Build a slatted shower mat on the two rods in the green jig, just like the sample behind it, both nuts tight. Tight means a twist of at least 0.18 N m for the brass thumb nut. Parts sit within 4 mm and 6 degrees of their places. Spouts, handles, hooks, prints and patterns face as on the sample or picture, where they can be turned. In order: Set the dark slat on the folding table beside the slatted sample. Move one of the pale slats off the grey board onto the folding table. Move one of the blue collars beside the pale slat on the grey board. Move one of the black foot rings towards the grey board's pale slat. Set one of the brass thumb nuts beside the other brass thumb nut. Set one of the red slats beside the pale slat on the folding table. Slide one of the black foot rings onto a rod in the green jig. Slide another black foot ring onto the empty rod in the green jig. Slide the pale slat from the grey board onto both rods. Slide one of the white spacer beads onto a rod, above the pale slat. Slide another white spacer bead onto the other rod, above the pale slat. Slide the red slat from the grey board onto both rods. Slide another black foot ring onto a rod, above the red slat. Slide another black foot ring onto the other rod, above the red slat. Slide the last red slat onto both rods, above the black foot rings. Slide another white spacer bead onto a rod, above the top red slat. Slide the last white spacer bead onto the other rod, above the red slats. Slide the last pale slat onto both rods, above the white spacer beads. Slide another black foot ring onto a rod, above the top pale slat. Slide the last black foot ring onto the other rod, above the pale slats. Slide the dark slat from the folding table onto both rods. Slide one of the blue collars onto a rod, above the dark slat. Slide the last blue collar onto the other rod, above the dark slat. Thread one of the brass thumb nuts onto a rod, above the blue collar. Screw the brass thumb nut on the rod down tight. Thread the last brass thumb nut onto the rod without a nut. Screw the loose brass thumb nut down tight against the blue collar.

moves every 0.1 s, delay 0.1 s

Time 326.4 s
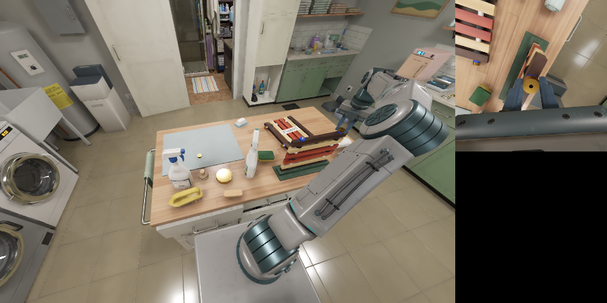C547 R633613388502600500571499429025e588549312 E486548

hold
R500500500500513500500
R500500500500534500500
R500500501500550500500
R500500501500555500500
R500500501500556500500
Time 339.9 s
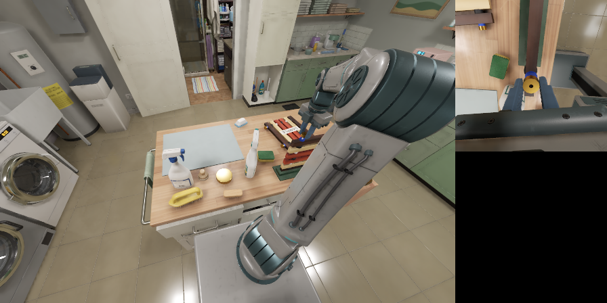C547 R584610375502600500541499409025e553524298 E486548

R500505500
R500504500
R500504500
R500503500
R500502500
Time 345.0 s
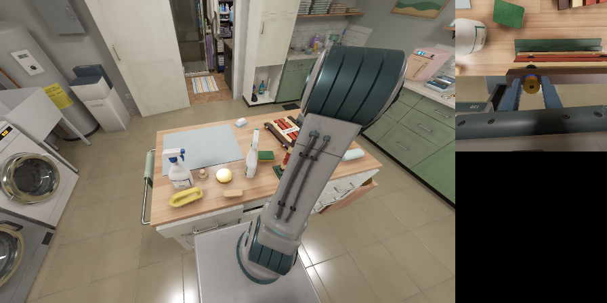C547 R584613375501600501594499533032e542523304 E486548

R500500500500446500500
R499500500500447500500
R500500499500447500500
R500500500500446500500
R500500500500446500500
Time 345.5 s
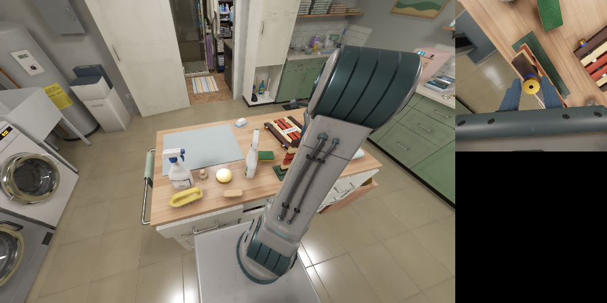C547 R584613375501600501524499597032e544523303 E486548

R500500500500446500500
R500500500500446500500
R500500500500447500500
R500500500499447500500
R500500500499446500500
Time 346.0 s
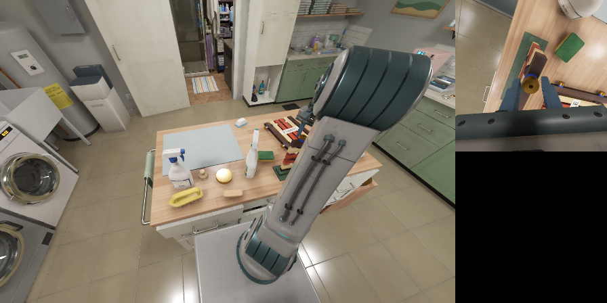C547 R584613375500600501425500567032e546523302 E486548

R500500500500446500500e508501497
R500500500500446500500
R501500500500447500500
R500500501500446500500
R500500500500446500500
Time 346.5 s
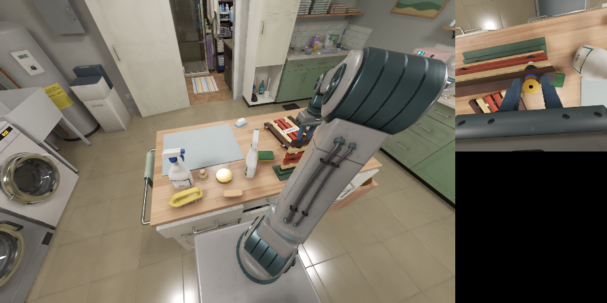C547 R584613375501600500403500474032e549524301 E486548

R500500499500447500500
R500500500500447500500
R500500501500446500500
R500500500500446500500
R500500500500446500500
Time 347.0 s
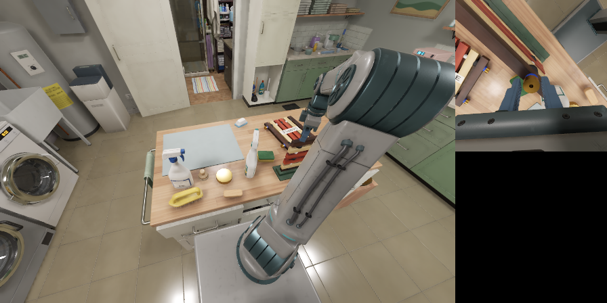C547 R584613375501600499469500405032e551524300 E486548

R500500500500446500500
R500500500500447500500e508501495
R500500500500447500500
R500499499500450500500
R500500500500468500500
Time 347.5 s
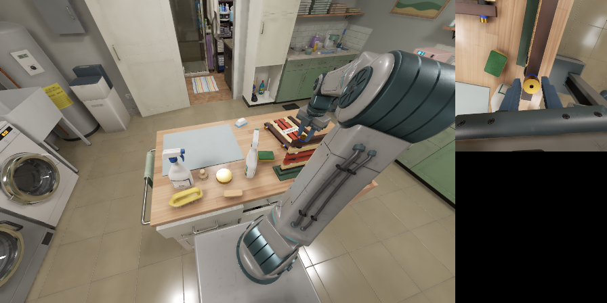C547 R584613375502600500562499421032e555524298 E486548

R500500500500488500500
hold
R500500500
R500500500500501500485
hold
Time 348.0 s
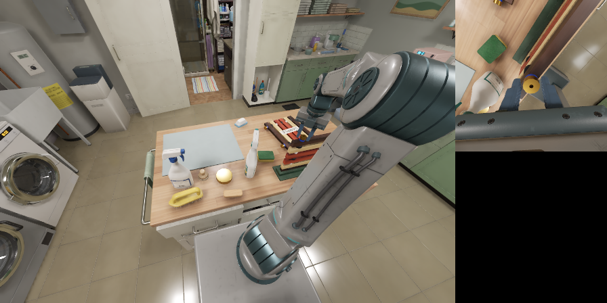C547 R584613375502600500582499442031e555525297 E486548

hold
hold
R500500500500503500491
R500500500500522500500
R500500500500542500500
R500500500500551500500
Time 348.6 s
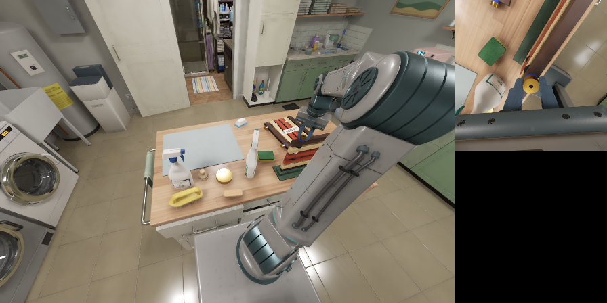C547 R584613375502600500573499432024e555524298 E486548

R500500500500553500500
R500500500500554500500
R500500500500554500500
R500500500500554500500
R500500500500553500500
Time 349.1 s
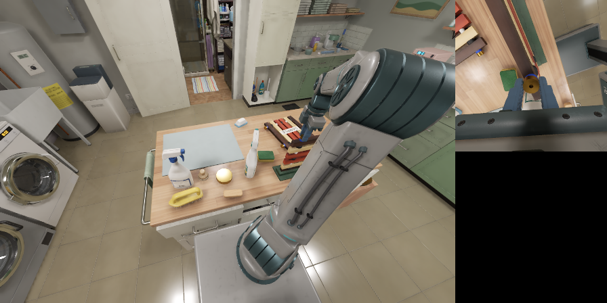C547 R584613375502600499485500401024e551524299 E486548

R500500500500553500500
R500500500500554500500
R500500500500554500500e499500501
R500500500500554500500
R500500499500554500500
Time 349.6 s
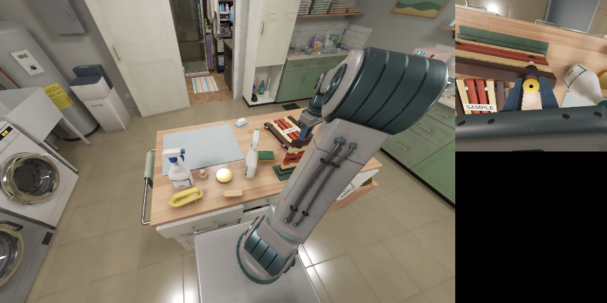C547 R584613375501600499409500458024e549524301 E486548

R500500500500554500500
R500500500500553500500
R500500500500553500500
R500500500500554500500
R500500500500554500500
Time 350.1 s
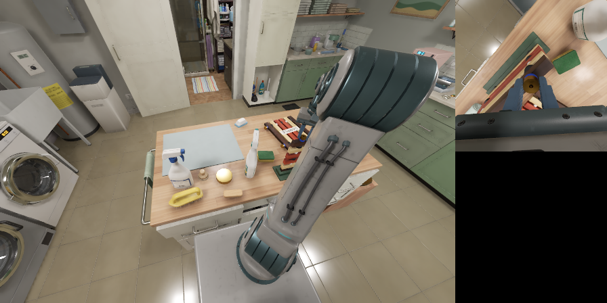C547 R584613375500600500415500553024e547524302 E486548

R500500500500554500500
R500500500500553500500
R500500500500553500500
R500500500500554500500
R500500500500554500500e498500500
